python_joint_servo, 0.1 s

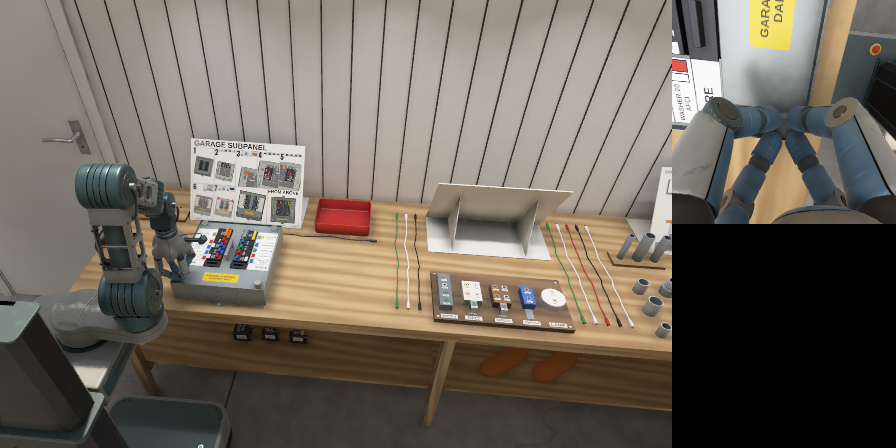R joints 93 -98 5 137 -1 37 -135, 313 -140 897, 0 1 -100, -77 64 1, 14, tips 0 -17 157, 17 0 158, 0 15 157, -16 0 157. Torso joints 595. Base. Camera -635 -696 1939, 76 6 -65, 9 -100 1
arm.servo_j([1.624, -1.709, 0.094, 2.396, -0.012, 0.650, -2.361])
arm.gripper.move(0.014)
arm.move_thumb(0.000, -0.017, 0.157)
arm.move_index(0.017, 0.000, 0.158)
arm.move_middle(0.000, 0.015, 0.157)
arm.move_ring(-0.016, 0.000, 0.157)
torso.move(0.595)
base.move(0.000, 0.000, 0.000)

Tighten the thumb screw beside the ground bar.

arm.servo_j([1.610, -1.704, 0.078, 2.396, -0.005, 0.673, -2.460])
arm.gripper.move(0.017)
arm.move_thumb(0.000, -0.016, 0.157)
arm.move_index(0.018, 0.000, 0.158)
arm.move_middle(0.000, 0.017, 0.158)
arm.move_ring(-0.017, 0.000, 0.158)
